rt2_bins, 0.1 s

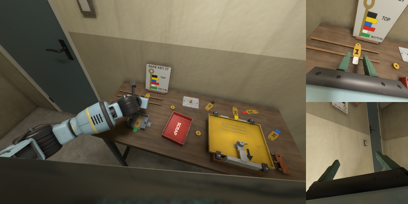R 449 -107 1419, 70 62 -36, -69 72 -9, 110. L 584 97 914, 78 -15 -60, -20 -98 -1, 37. Base. Camera 116 6 1421, 66 5 -75, 7 -100 0

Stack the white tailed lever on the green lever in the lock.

0 128 128 128 128 128 128 0 129 128 126 128 129 128 170 128 128 128
